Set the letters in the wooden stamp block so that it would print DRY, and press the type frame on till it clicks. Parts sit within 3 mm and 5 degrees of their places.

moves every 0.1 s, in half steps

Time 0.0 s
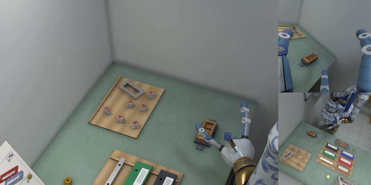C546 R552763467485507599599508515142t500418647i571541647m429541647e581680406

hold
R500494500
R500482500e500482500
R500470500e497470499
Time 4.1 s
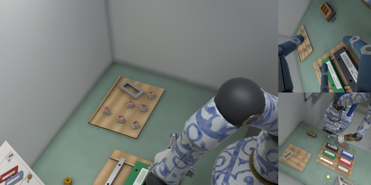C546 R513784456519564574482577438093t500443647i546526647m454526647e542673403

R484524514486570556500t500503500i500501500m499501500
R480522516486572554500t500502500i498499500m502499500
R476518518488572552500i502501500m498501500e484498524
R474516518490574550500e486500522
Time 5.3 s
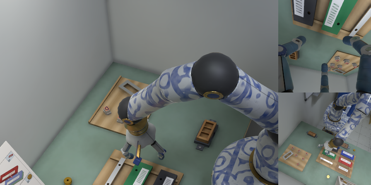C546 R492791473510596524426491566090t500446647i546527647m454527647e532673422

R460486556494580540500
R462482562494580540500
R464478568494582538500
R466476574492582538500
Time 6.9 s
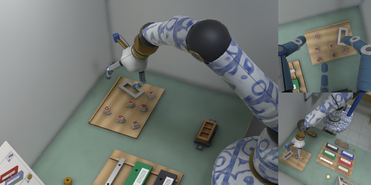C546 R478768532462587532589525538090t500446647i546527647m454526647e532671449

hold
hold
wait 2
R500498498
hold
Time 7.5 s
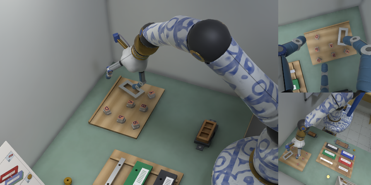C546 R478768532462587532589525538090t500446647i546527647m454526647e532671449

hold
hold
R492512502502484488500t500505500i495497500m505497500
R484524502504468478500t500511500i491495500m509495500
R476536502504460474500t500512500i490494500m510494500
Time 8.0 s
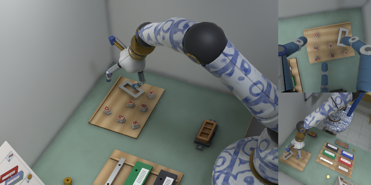C546 R476770532466589529586517548081t500451647i542524647m458524647e529674450

R472544502502454472500t500512500i490494500m510494500
R468552504500450470500t500512500i489494500m511494500
R462560504498448472500t500512500i489494500m511494500
R460564504498446474500t500502499i497498499m503498499
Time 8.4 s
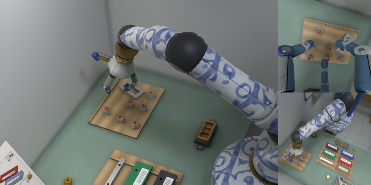C546 R469782532478596519564500577051t500467647i529517647m471517647e519686457

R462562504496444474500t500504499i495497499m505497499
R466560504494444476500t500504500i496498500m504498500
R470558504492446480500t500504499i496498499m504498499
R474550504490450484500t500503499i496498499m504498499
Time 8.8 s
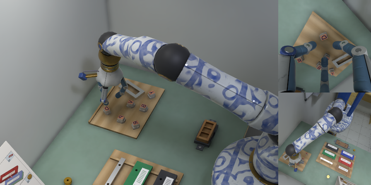C546 R462795533491599508527495596041t500471646i525514646m475514646e513703467

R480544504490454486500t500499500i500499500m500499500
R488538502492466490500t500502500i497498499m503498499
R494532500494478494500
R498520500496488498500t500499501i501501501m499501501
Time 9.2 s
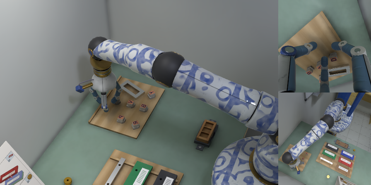C546 R459804533500600500500500600036t500473646i522513645m478512645e511716476

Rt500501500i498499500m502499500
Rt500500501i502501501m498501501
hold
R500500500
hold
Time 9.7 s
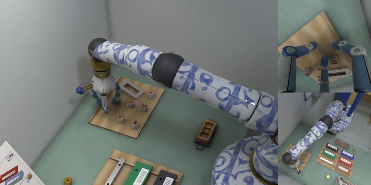C546 R459805533500600499499501600038t500473647i523513646m477513646e511717477

R502498502
R508492514500490500500
R516488528500480500500
R526492542500474500500
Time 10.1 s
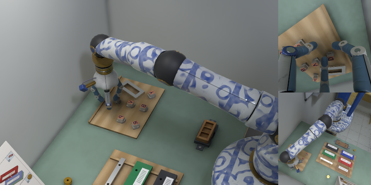C546 R461804537500600499489501599038t500473647i524514646m476513646e513717479

R532500552500474500500
R526508546500480502500
R518512532500488502500
R510510516502494500500
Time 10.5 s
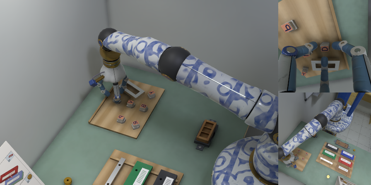C546 R467805546500600499476501597038t500473647i524514646m476513646e516720485

hold
R500500500
hold
hold
R500510498500498500500t500506500i496498501m504498501e494510498
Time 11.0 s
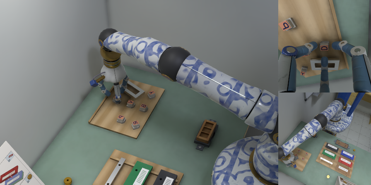C546 R467806546500600500476500597038t500473647i524514646m476513646e516720486

R500518498500496500500t500511500i491495501m509495501e494514498
R500518500t500503499i497498499m503498499e498510498
R502514500t500504498i494497497m506497497
R502508500t500504500i496498500m504498500
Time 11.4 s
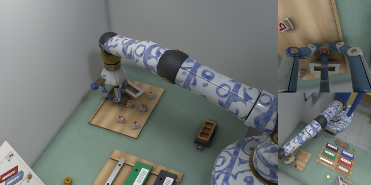C546 R467809546500600500474500597025t500480646i518510646m482510646e515722485

Rt500503499i496498499m504498499
Rt500502499i497498499m503498499
hold
hold
hold
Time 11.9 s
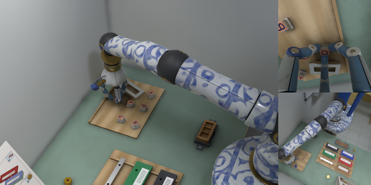C546 R467810546500600500474500597020t500481646i516509646m484509646e515722485

hold
R500474500
R504448498
R528438488498496500500
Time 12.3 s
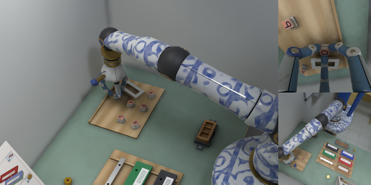C546 R468803546500600500473500596020t500481646i516509646m484509646e516718484

R556442476496494498500
R580462464494494498500
R594482456494492498500
R600494454492490498500e524426468
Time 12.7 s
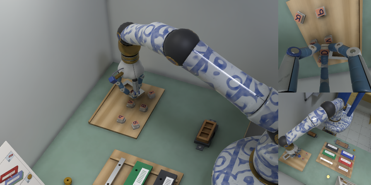C546 R485796538500600496468503595020t500481646i516509646m484509646e519698477

R602496456492490496500e528436476
R602496456492490496500e534440482
R602494456492490496500
R602494456492490496500
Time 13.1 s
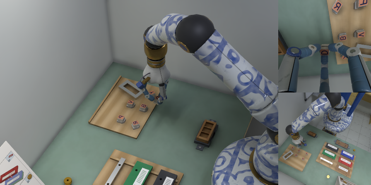C546 R508795528501600491461508592020t500481646i516509646m484509646e527684473

R602496456492490496500
R602496456492490498500
R602496458492490498500
R602496456492492498500
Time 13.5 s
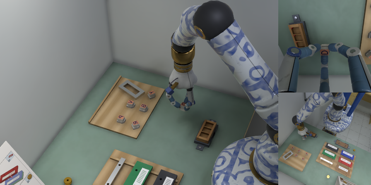C546 R529794518502599487455513588020t500481646i516509646m484509646e537674472

R600498458492492498500
R590508464494492498500e528482502
R572520470494494498500
R542532480496496496500
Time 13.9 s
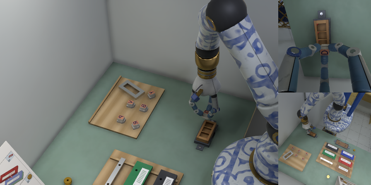C546 R547797510503598483451517585020t500481646i516509646m484509646e544669472

R518536494
R504526498
hold
R500502500
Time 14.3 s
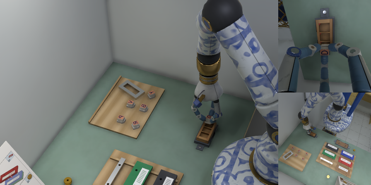C546 R548801510505598482450518585020t500481646i516509646m484509646e543672476

hold
hold
hold
R502502496502498500500
R502506494504496500500
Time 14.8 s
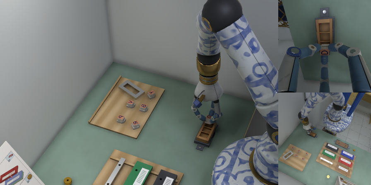C546 R548802510505598483450517585020t500481646i516509646m484509646e543672476

R500512496
R500514498
R500512500
R500506502
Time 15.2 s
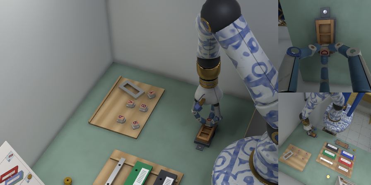C546 R548804509505599484449516584020t500481646i516509646m484509646e542673477

R498502506
R498502508502498502500
R500506500510498504500
R502508492518500504500
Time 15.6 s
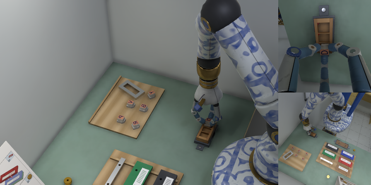C546 R547805510504599487448513584020t500481646i516508646m484509646e543673477

R502510490520502504500
R502510492518500504500
hold
hold
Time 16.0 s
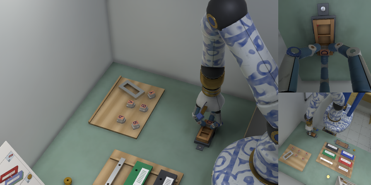C546 R548807509502600499448502585020t500481646i516509646m484509646e545670476

hold
Rt500501500m502499499
Ri499500500m501500500
Rt500499500i501500500m499500500
Ri501501500m499501500
Rt500498500i502501500m498501500
Rt500497500i503502500m498501500
Rt500494500i505503500m495503500
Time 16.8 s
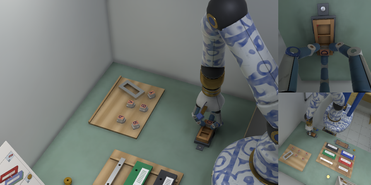C546 R548807509502600499448502585025t500479646i518510646m482510646e545670476

Ri505503500m495503500
Rt500496501i504503501m495503501
hold
hold
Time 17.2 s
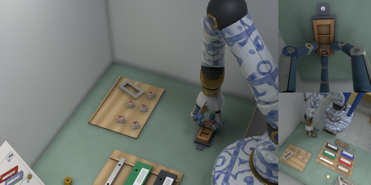C546 R548807509502600499448502585037t500473647i523513647m477513647e545670476

R500498500t500499500
R500492500
R498476500
R490462500502502500500
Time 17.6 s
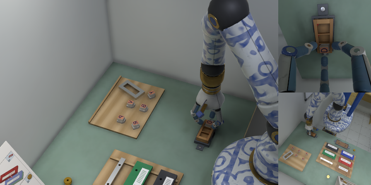C546 R547804509502600499448502585038t500472647i523513647m477513647e546669474

R460462504500504500500
R428470508500506500500
R408484510500508500500
R400494508500508500500i501500500
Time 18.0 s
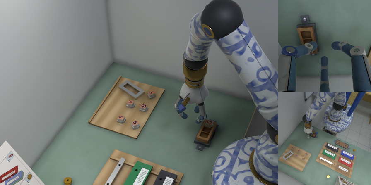C546 R532798511501600499452501588038t500472647i523513647m477513647e541668465

R398500510500508500500
R398502510500508502500e448534480
R398502510500510502500
R398502510500510502500
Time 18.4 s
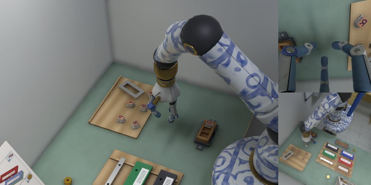C546 R509799513502600499459501591038t500472647i524513647m477513647e529676461

R398506510500508502500
R402508510502508502500
R414512508502508502500
R428516506500506504500
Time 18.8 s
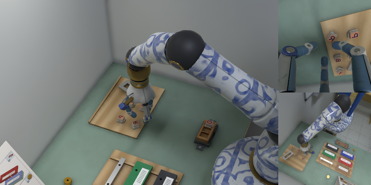C546 R489801515501600500464501593038t500472647i524513647m477513647e520686460

R454526506500504504500
R480530504500504502500
R494522502
hold
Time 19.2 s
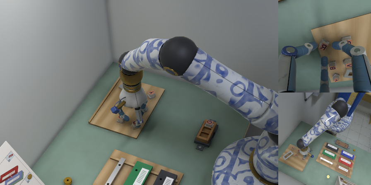C546 R484805516501600499466501594038t500472647i524513647m477513647e516692461

hold
R502500500
hold
hold
R502510502t500503500i497499500m503499500
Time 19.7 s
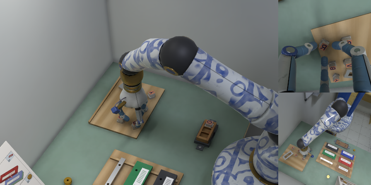C546 R484806516500600499466501594038t500472647i524513647m477513647e517692461

R502520502500502500500t500509500i492496500m507496500
R502520502t500505500i497498500m503499500
R500514500t500504499i495497498m505497498
R500508500t500502500i498499500m502499500
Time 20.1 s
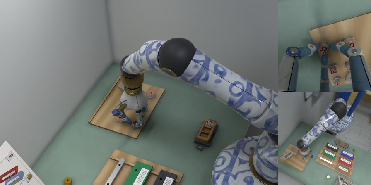C546 R485810516500600499467501594027t500479646i519511646m481511646e516694463

Rt500505500i496498500m504498500
hold
Rt500501500i499499500m501499500
Rt500502498i496497498m503498498
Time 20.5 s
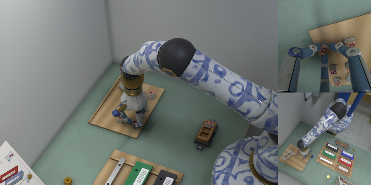C546 R485810516500600499467501594021t500482647i517510647m484509647e515694463

hold
Rt500504499i495497498m504498499
hold
hold
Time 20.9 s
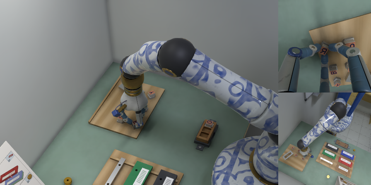C546 R485810516500600499467501594020t500482647i516510646m485509646e515694463

hold
R500476500
R506452498502502500500
R530440494502512498500e520458472
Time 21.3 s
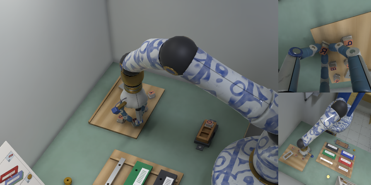C546 R485807516500600500467500594020t500482647i516510647m485509647e517691461

R556442490502524496500e524452468
R580462486502532494500e528454470
R596484482502536494500e526462474
R602494482504540492500e524468476
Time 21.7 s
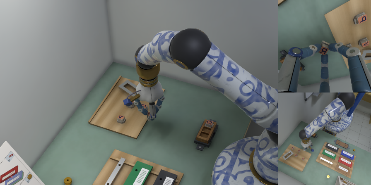C546 R501797513502600501488499599019t500482647i516510647m485509647e523681455

R604496480504544492500e522470478
R604496480506544492500
R606498482506544492500
R606498480506542492500
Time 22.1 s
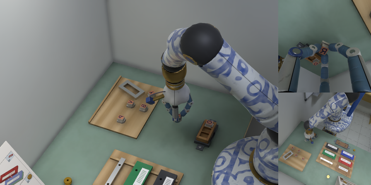C546 R524796508507600504521495598019t500482647i516510647m485509647e529674451

R602498482506540492500
R590508484506536494500
R572522486504530494500
R542534492502518496500i496496498
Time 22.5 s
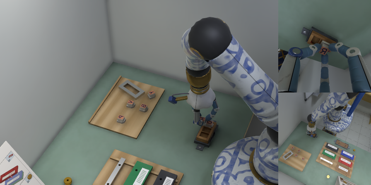C546 R543798505512599505545490589019t500482647i516510647m485509647e532671452

R516536496
R504524500
hold
R500502500
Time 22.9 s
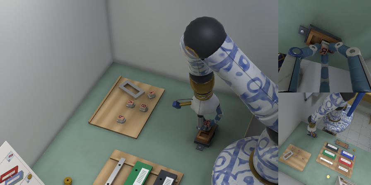C546 R545803504513599505547489587019t500482647i516509647m485509647e530674456

hold
hold
hold
R502502500500504500500
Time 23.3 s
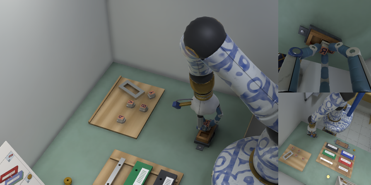C546 R545803504513599505548489587019t500482647i516509647m485509647e530674456

R506506500502508498500
R504508500
R500506500
R494504498
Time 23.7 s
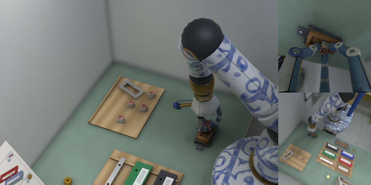C546 R546805504514599506550488586019t500482647i516509646m485509647e529675456

R492504498498500502500
R498506500494500510500
R506508504492500518500
R508508506492500520500
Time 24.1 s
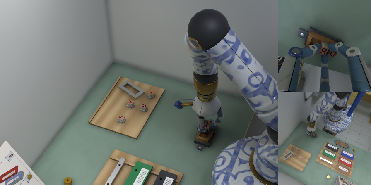C546 R545806504506600502551496586019t500482647i516509646m485509647e533673462

R506508504492500518500
R504504502
hold
hold
